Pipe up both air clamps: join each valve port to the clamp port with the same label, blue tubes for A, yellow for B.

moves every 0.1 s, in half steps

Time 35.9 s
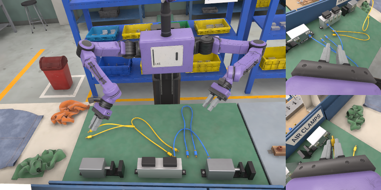C541 R418702424448567447428500569013e403639520 L563696443436562455442500582023e653665532

R586494485504454494500
R594498489507454495500
R602502492507452495500
R606504497507452495500
R611506500507452495500
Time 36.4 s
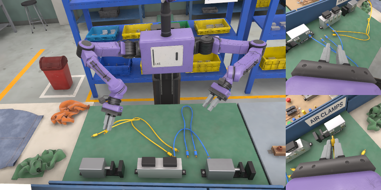C541 R438702421472571436408500540013e403639520 L563696443436562455442500582023e653665532

R614510503508454497500
R620516507508454497500
R626524507506460498500
R628534506504468499500
R625550497502480499500
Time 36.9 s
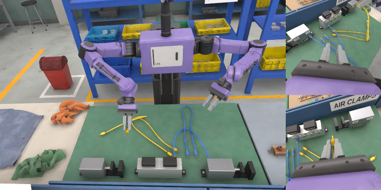C541 R464706423493575434400500510013e409639513 L563696443436562455442500582023e653665532

R610568485
R583588465
R555600448
R527600430
R508588423
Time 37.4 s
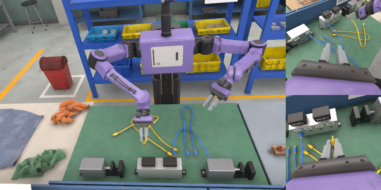C541 R481722416496575434400500505013e424646497 L563696443436562455442500582023e653665532

R498568430
R494544444
R495522468
hold
hold
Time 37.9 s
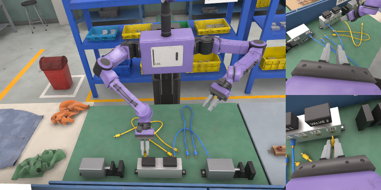C541 R482734404496575434400500505013e430654492 L563696443436562455442500582023e653665532

R497500499
hold
R499500498
R499500492
R497500486
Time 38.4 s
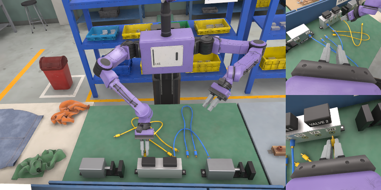C541 R482734404496575434400500506013e430654492 L563696443436562455442500582023e653665532

R498500482502500499500
R499498479
R500498477
R498498477
R498498477
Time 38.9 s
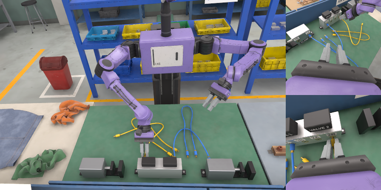C541 R481734400497576435400500506013e432655491 L563695443436562455442500582023e653665532

R498500471
R497500469
R497500469
R495500468
R495500468
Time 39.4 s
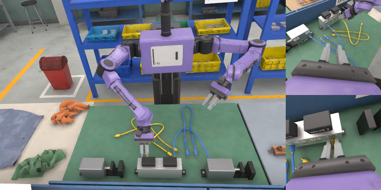C541 R481734399497577437400500506013e434656490 L563695444436562454443501582023e653665532

R495498468
R497498469 L501504491
R496498472
hold
L500504494
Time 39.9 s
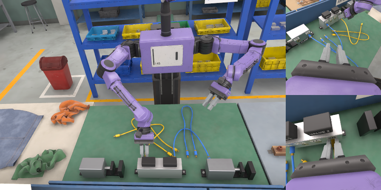C541 R481734397496577437400500506013e435657490 L563695444436562454442501582023e653665532

R496498478
R497498486
R498498494
R500498500
R500498504
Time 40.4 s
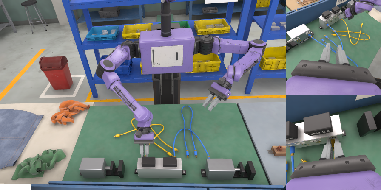C541 R481734397496576435400500506013e434656490 L563695443436562455442500582023e653665532

R500498506
hold
hold
R500500504 L499498503
hold
R500500504500500500511
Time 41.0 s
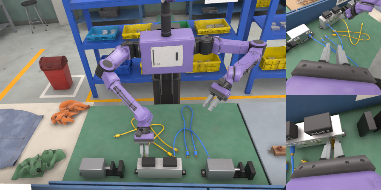C541 R481734397497575434400500505013e433656490 L563696443436562455442500582023e653665532

R499500503
R499498498
R500500496
hold
R501500497
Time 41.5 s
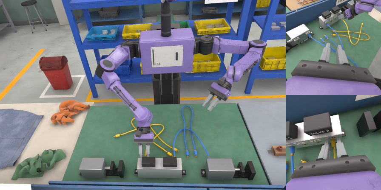C541 R481734397497575434400500506024e433656490 L563695443436562455442500582023e653665532

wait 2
L500500500
hold
R499498503
R500484513
R498466529
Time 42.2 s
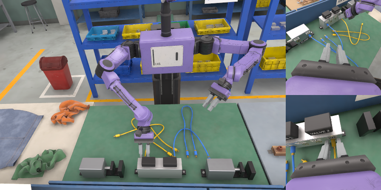C541 R481733398497575434400500506024e433655491 L563696443436562455442500582023e653665532

R492450554500504500500
R483444575498512501500
R474454580498524501500
R468470574496534501500
R466484564498542501500
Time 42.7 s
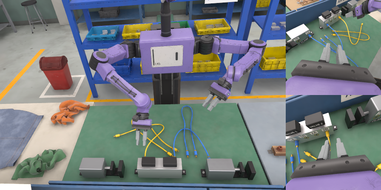C541 R477723413487574434402500520024e425646496 L563695443436562455442500582023e653665532

R465492560498546501500
R464494558496548501500
R463496561497548503500
R462496563497548503500
R462498563499546503500
